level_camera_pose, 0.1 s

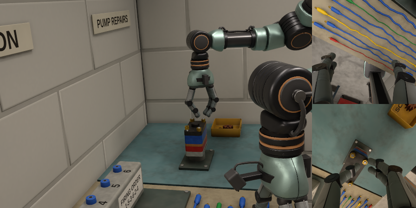R 125 363 1197, 0 100 0, 95 0 32, 17, tips 0 -17 146, 12 16 147, -12 17 147. L 158 358 486, 0 100 0, -18 0 98, 126, tips 0 75 145, 12 -74 147, -12 -74 147. Base. Camera 521, -2 26 97, 100 8 0
R531591549500600500595500532017t500500500i500500500m500500500 L540590372500600500482500598126t500500500i500500500m500500500 B500500500

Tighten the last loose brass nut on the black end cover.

R531588549500600500587500549016t500499500
